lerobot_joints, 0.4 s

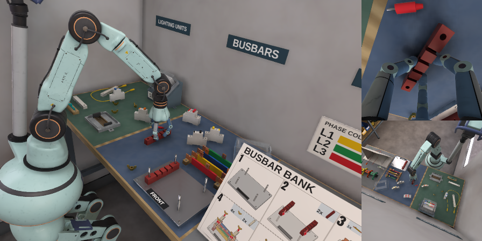R joints 22 8 115 6 46 59, 370 -148 26, 1 0 -100, 9 -100 0, 33, tips 0 -17 150, 23 16 147, -23 16 147. Torso joints 152. Base. Camera -229 -891 654, 61 62 -50, 74 -66 9
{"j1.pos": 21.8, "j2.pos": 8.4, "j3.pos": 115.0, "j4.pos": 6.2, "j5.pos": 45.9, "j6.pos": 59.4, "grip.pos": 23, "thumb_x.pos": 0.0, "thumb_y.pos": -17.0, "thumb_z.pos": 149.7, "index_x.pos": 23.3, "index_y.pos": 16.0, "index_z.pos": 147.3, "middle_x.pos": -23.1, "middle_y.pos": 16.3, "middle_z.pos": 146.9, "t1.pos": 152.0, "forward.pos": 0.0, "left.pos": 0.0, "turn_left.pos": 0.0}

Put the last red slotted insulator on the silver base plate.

{"j1.pos": 22.2, "j2.pos": 5.0, "j3.pos": 112.3, "j4.pos": 5.7, "j5.pos": 52.0, "j6.pos": 59.8, "grip.pos": 12, "thumb_x.pos": 0.0, "thumb_y.pos": 1.0, "thumb_z.pos": 140.7, "index_x.pos": 21.3, "index_y.pos": 5.0, "index_z.pos": 145.3, "middle_x.pos": -20.1, "middle_y.pos": 5.3, "middle_z.pos": 143.9, "t1.pos": 152.1, "forward.pos": 0.0, "left.pos": 0.0, "turn_left.pos": 0.0}
